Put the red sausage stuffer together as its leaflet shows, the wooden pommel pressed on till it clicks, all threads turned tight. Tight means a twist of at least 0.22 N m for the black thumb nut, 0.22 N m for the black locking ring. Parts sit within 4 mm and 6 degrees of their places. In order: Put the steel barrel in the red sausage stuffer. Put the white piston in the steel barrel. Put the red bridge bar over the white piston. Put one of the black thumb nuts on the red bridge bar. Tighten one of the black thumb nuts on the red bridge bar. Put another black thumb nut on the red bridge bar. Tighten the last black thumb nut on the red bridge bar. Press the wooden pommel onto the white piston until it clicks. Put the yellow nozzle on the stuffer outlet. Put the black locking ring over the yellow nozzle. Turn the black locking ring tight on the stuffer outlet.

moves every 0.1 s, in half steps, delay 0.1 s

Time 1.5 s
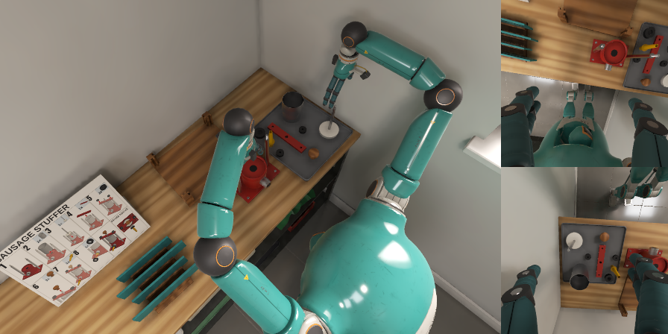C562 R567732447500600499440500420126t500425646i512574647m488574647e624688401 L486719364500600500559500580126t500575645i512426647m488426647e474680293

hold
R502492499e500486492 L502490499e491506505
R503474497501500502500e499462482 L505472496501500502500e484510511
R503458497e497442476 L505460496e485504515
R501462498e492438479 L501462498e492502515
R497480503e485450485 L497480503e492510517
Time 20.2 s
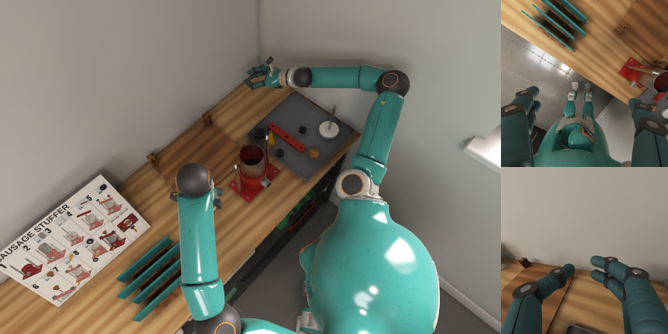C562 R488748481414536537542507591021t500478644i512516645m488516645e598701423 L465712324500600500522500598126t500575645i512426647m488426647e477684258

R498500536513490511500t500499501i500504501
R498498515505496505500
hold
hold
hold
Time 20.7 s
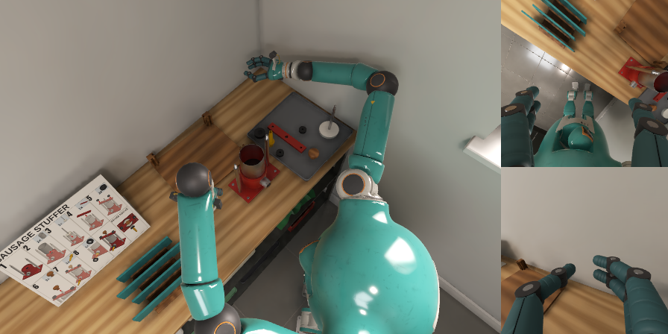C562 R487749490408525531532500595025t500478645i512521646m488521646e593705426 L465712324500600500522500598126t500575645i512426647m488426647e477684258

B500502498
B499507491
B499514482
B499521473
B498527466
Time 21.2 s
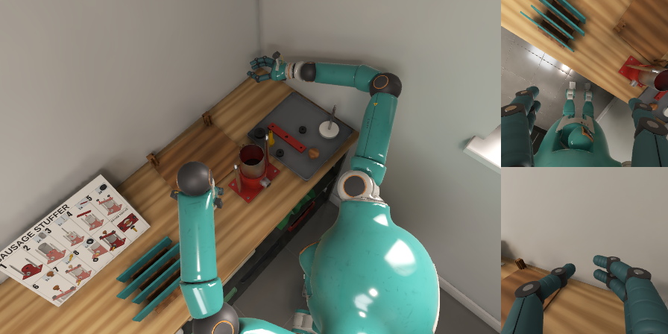C562 R492749490409525533535500594026t500478645i512521646m488521646e596705423 L466712325500600499525500597126t500575645i512426647m488426647e475684257

B498531461
B498533459
B498532460
B498530462
B498526467
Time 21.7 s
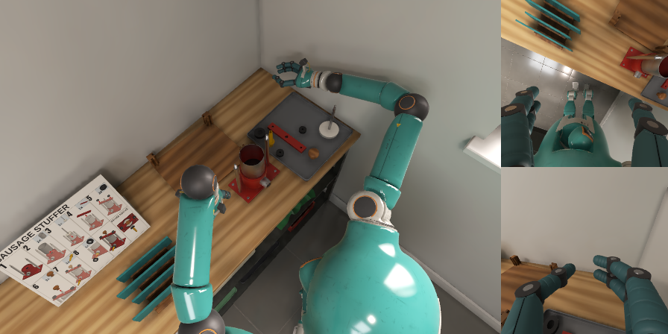C562 R518748482415525546548500588026t500478645i512521646m488521646e611705401 L468712322500600500539500592126t500575645i512426647m488426647e468684255

R501502502 B499520474
B499513483
B499506492
B499504494
B497508487
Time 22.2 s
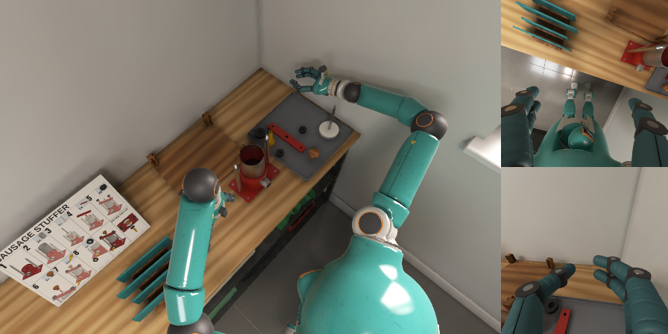C562 R533748476419525554555500583026t500478645i512521646m488521646e619705388 L469712321500600500546500589126t500575645i512426647m488426647e463684254

B494517476
B491524466
B489530459
B488532455
B489532455
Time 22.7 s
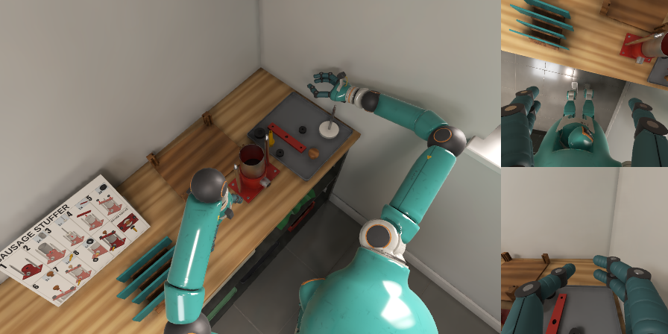C562 R553748468425525561563500578026t500478645i512521646m488521646e629705371 L474712320500600500555500584126t500575645i512426647m488426647e461684254

B490530458
B491526463
B493520471
B495512481
R501504504500500500500 B498505493
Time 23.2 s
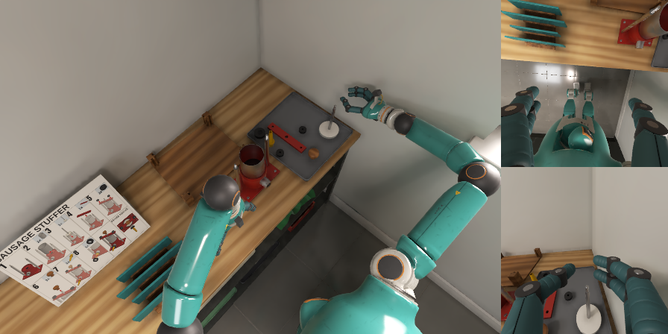C562 R580748451435524572574500567026t500478645i512521646m488521646e641705344 L480712317500600500567500574126t500575645i512426647m488426647e458684253

hold
hold
hold
hold
hold
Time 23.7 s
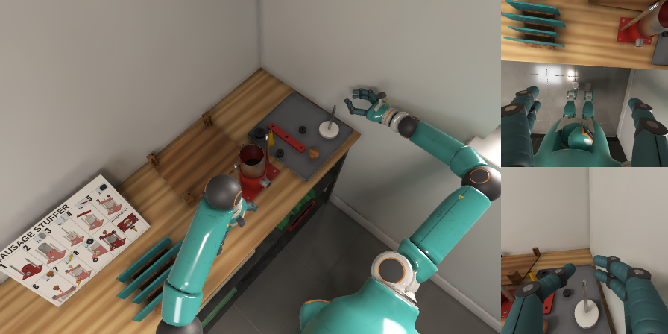C562 R582749450436524573575500566026t500478645i512521646m488521646e642705342 L480712317500600500568500574126t500575645i512426647m488426647e458684253

hold
hold
R500508500
R499520498
R498538499
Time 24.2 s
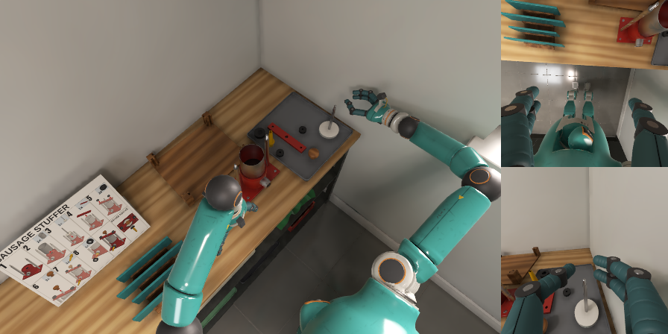C562 R582750449436525573575500566026t500478645i512521646m488521646e642705342 L480712317500600500568500574126t500575645i512426647m488426647e458684253

R498556499
R498572499
R495582497
R497578497
R498564499500502500500
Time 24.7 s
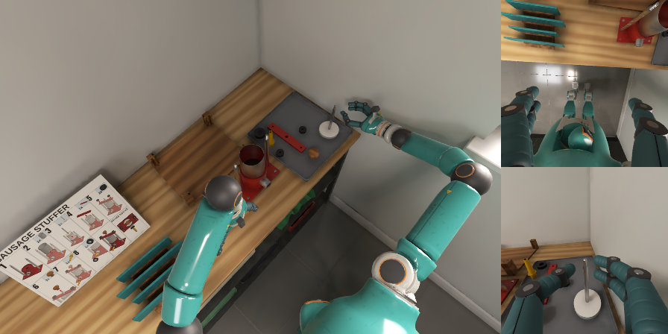C562 R581768449436524573575500566026t500478645i512521646m488521646e638709348 L481712317500600500568500574126t500575645i512426647m488426647e458684253

R499544498
R499526498
R499512498
R498504501
hold
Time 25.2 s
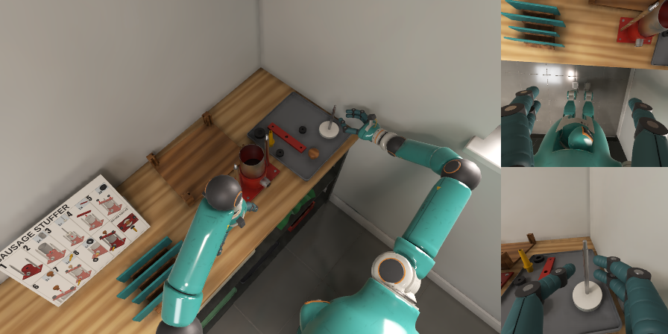C562 R581776448436524573575500566026t500478645i512521646m488521646e634712352 L481712317500600500568500574126t500575645i512426647m488426647e458684253

hold
R495500505
R489502511
R479506522
R474510532501500502500
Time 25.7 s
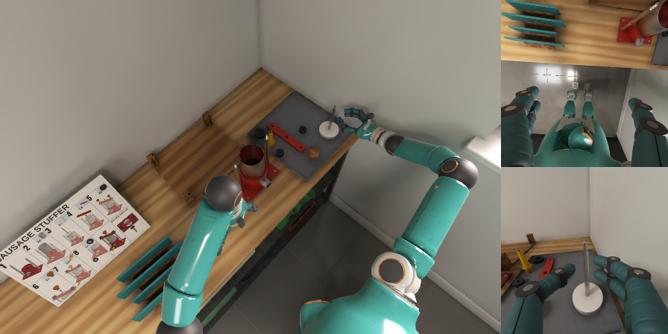C562 R580777450436524573575500566026t500478645i512521646m488521646e633713353 L481712317500600500568500574126t500575645i512426647m488426647e458684253

R472512533
R475510530
R481506522
R487504514
R493502506
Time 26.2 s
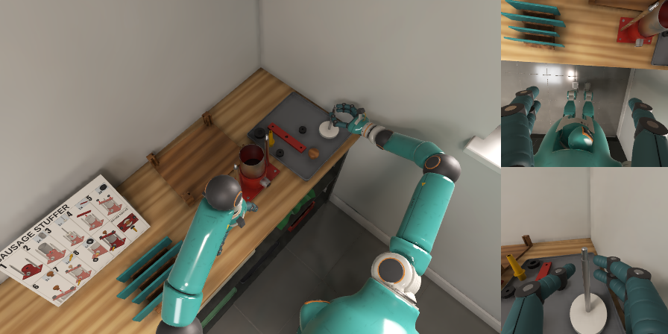C562 R573779458436524573575500566026t500478645i512521646m488521646e626718359 L480712317500600500568500574126t500575645i512426647m488426647e458684253

hold
hold
Rt500503500i500496500m500497500
Rt500504500i500495500m500496500
hold
Rt500504500i500495500m500496500
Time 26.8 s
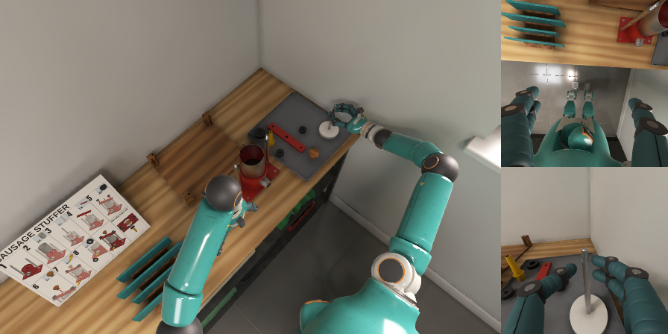C562 R573779458436524573575500566020t500481645i512517647m488518646e625718360 L481712317500600500568500574126t500575645i512426647m488426647e458684253

Rt500504500i500495500m500496500
Ri500495500m500496500
Rt500504501i500500499m500496501
Rt500504501i500501500m500496501
Rt500504500m500495500
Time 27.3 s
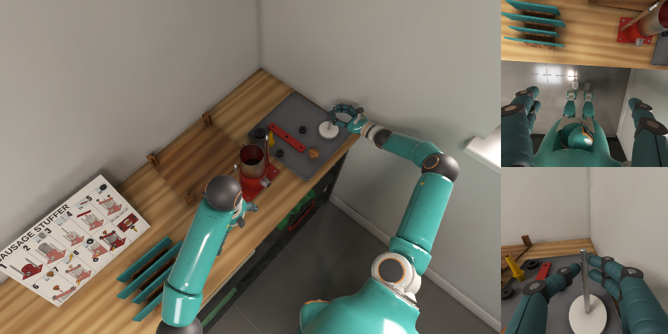C562 R573779458436524573575500566011t500486646i512514646m488513647e625718360 L481712317500600500568500574126t500575645i512426647m488426647e458684253

Rt500504498i500496499m500496498
Rt500514493i500489496m500489495
Rt500522487i500482492m500482491
Rt500524486i500481491m500480490
R500492500t500524487m500480490
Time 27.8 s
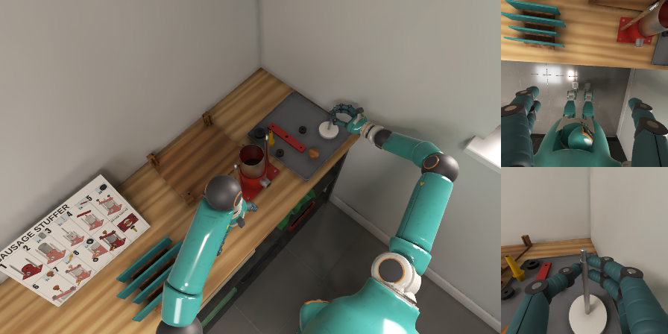C562 R573779458436524573575500566006t500489644i512512646m488512646e625718360 L480712317500600500568500574126t500575645i512426647m488426647e458684253

R500482500
R501462502
R502450499
R501442498
R500444500
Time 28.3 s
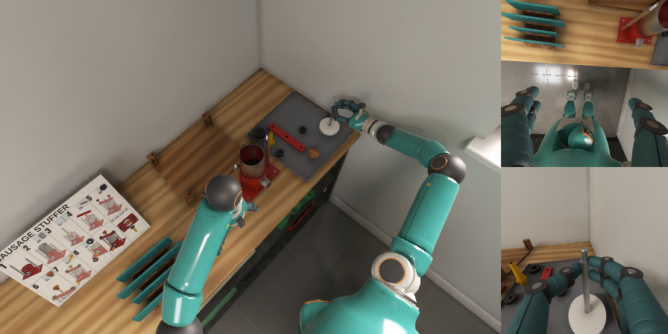C562 R573771458436524573575500566005t500489644i512512646m488511646e628715357 L481712317500600500568500574126t500575645i512426647m488426647e458684253

R500458500
R500474500
R500488500
hold
hold
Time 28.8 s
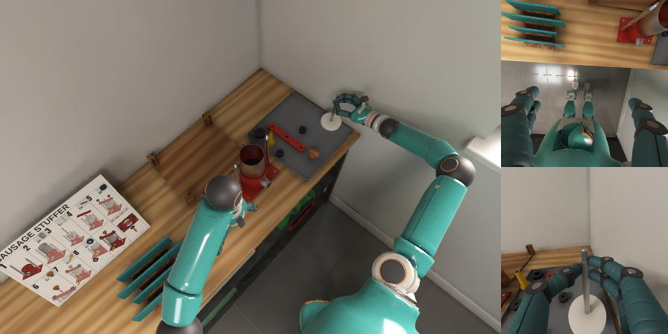C562 R573763459436524573575500566005t500489644i512512646m488511646e631712354 L481712317500600500568500574126t500575645i512426647m488426647e458684253

R500490500
R500478500
R499458498
R499444498
R502436499
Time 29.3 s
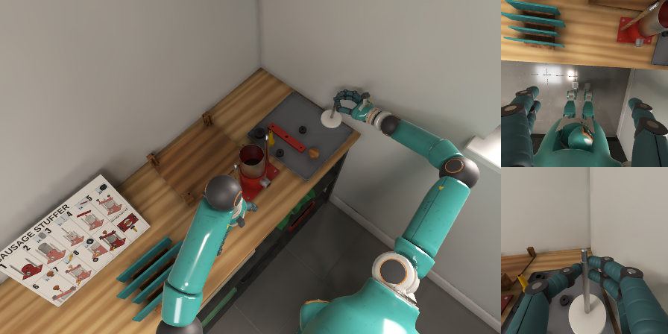C562 R573757459436524573575500566005t500489644i512512646m488511646e633711353 L481712317500600500568500574126t500575645i512426647m488426647e458684253

R502438499
R502452499
R500470500
R500486500
hold
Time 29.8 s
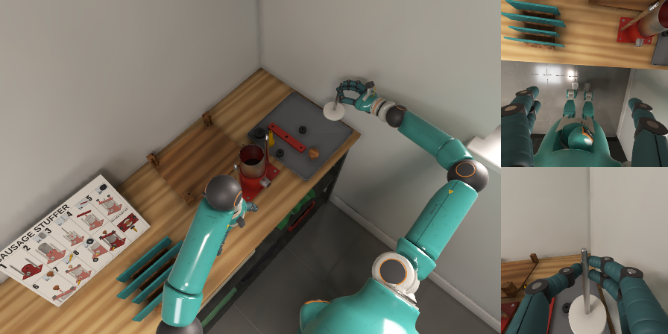C562 R573745459436524573575500566005t500489644i512512646m488511646e636708349 L481712317500600500568500574126t500575645i512426647m488426647e458684253

hold
B500499501
B498496507
B496490517
B493482529
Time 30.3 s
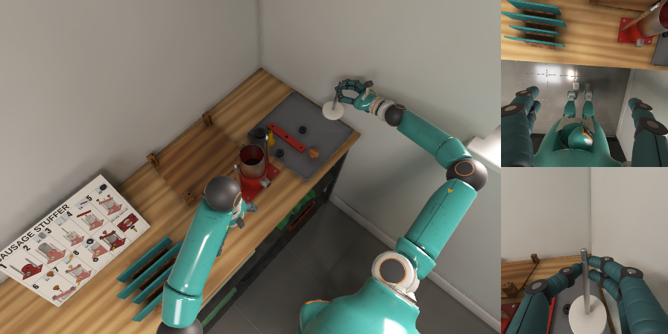C562 R571744459435524572574500567005t500489644i512512646m488511646e636708350 L480712316500600500567500575126t500575645i512426647m488426647e458684253

B491475540
B489471547
B488468552
B488467554
Rt500522488i500481491m500479489 B488468552
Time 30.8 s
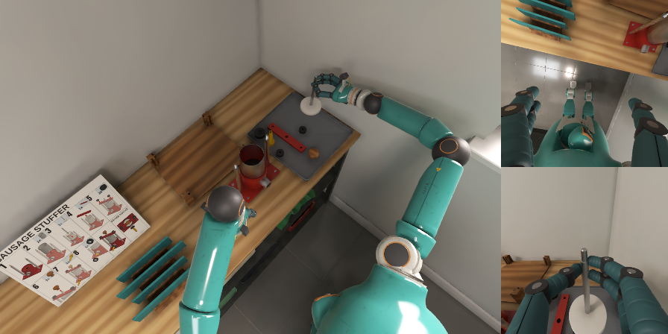C562 R547744466424524560562500579005t500489644i512512646m488511646e630708368 L482712310500600500553500585126t500575645i512426647m488426647e470684245

B489471547
B491476540
B493482530
B496489519
B498495509
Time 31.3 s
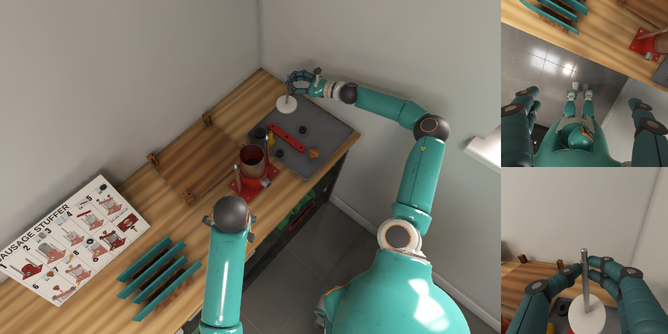C562 R525745469415524548549500587005t500489644i512512646m488511646e621708386 L485712305500600500540500592126t500575645i512426647m488426647e483684238

B496495511
B489488524
B483479541
B478473554
B475469562
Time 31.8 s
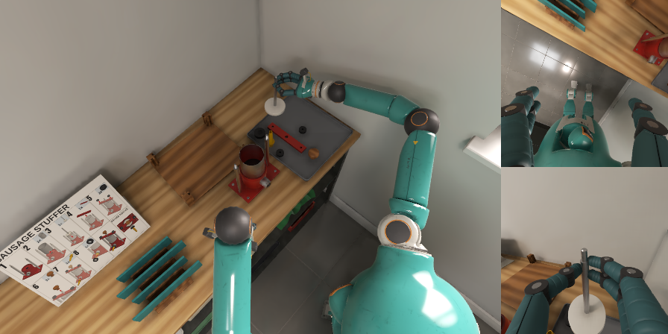C562 R512744466411524539540500591005t500489644i512512646m488511646e616708392 L487712299500600500530500595126t500575645i512426647m488426647e491684233

B474467565
B476469562
B479474553
B484480540
B490488524
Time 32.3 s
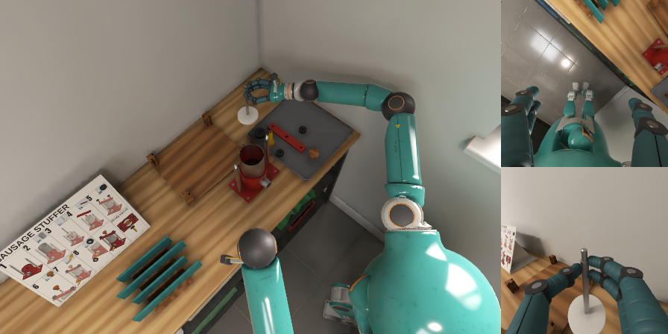C562 R484745457405524518519500598005t500489644i512512646m488511646e602708407 L498712288500600500508500600126t500575645i512426647m488426647e517684224

hold
hold
R499488490500504500500 B500500500
R502482485500510500500
R505482488501510502500
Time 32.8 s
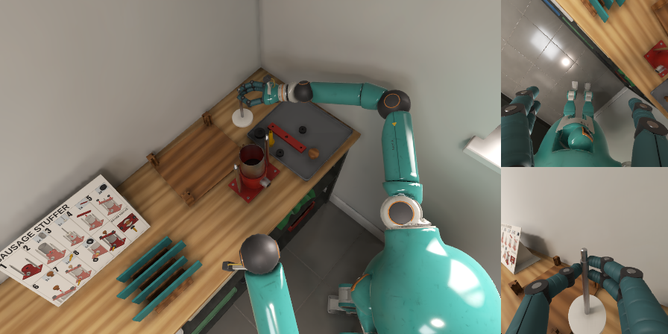C562 R480743453404524518518500598005t500489644i512512646m488511646e600708410 L499712286501600500505500600126t500575645i512426647m488426647e522684223

R506484492501508502500
R501488487500506500500
R503490489499506498500
R507488494502506499500
R506488492500506500500
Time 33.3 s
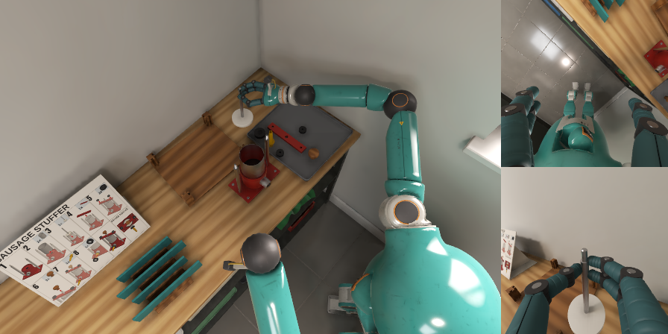C562 R482740451406524525525500597005t500489644i512512646m488511646e604708410 L499712286500600500506500600126t500575645i512426647m488426647e522684223

R501490487498506501500e516538506
R498492484500506500500
R498490484500504500500
R500486485501504502500
R502476479501512502500
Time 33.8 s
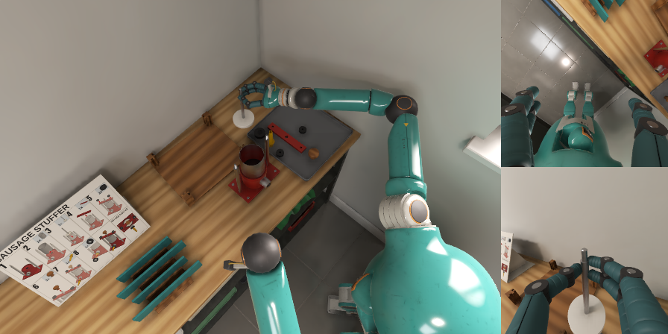C562 R482737448408524529530500595005t500489644i512512646m488511646e608716411 L499712286500600500506500600126t500575645i512426647m488426647e522684223

R506450455500528500500e502518501
R508428433500540500500e490494501
R511422422501544502500e471470500
R512434418501546502500
R513454413500546500500
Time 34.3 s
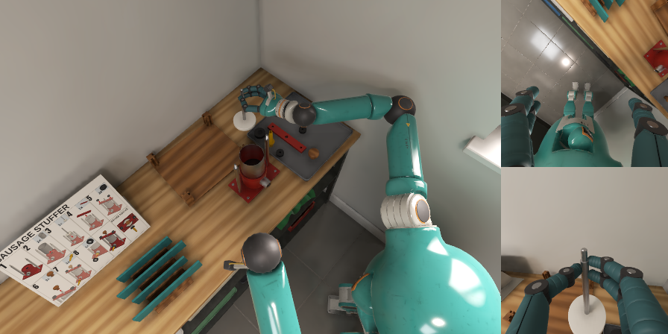C562 R485722433421523556558500582005t500489644i512512646m488511646e606716411 L499712286500600500505500600126t500575645i512426647m488426647e522684223

R514470409500546500500
R513496405498546499500
R512516409499544498500
R511530420501540498500
R509534437499532498500e407454451
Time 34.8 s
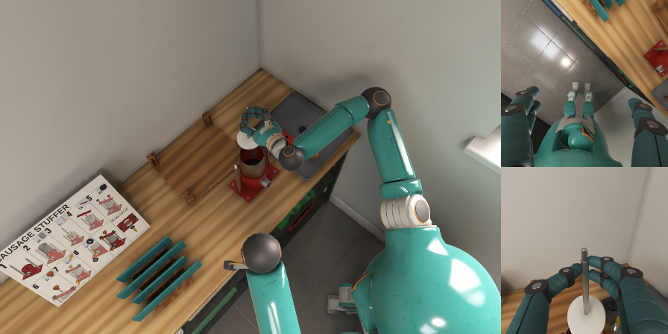C562 R489719410450523584586500551005t500489644i512512646m488511646e582699406 L499712286500600500506500600126t500575645i512426647m488426647e522684223

R505526459499522498500e437466460
R504514476500512500500e464480475
hold
hold
R500504500499502498500
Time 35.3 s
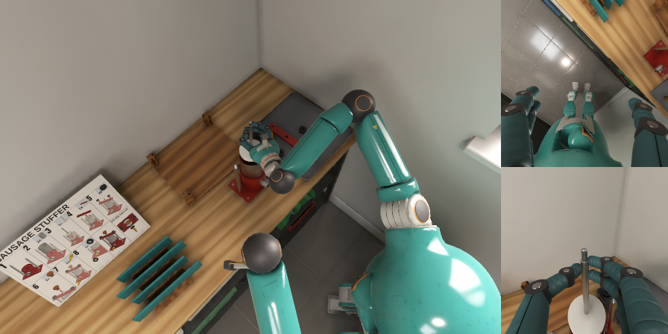C562 R491723402462523590592500539005t500489644i512512646m488511646e567692398 L499712286500600500506500600126t500575645i512426647m488426647e522684223

hold
hold
R500510500
R498520501
R498526501
